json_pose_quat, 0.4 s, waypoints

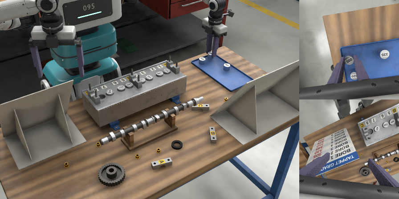R 372 -217 294, 0 0 -100, 52 85 0, 128. L 231 590 40, 0 0 -100, 100 1 0, 30. Base. Camera 1396 -513 995, -66 42 -62, 54 84 0
{"right": {"position": [0.372, -0.217, 0.294], "rotation": [0.001, 0.273, 0.962, 0.001], "gripper": 0.128}, "left": {"position": [0.231, 0.590, 0.040], "rotation": [0.001, -0.704, -0.710, 0.000], "gripper": 0.030}, "base": [0.000, 0.000, 0.000]}

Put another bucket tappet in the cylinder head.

{"right": {"position": [0.372, -0.270, 0.294], "rotation": [0.000, 0.485, 0.875, -0.002]}, "left": {"position": [0.234, 0.574, 0.182], "rotation": [0.000, -0.704, -0.710, -0.001], "gripper": 0.000}}
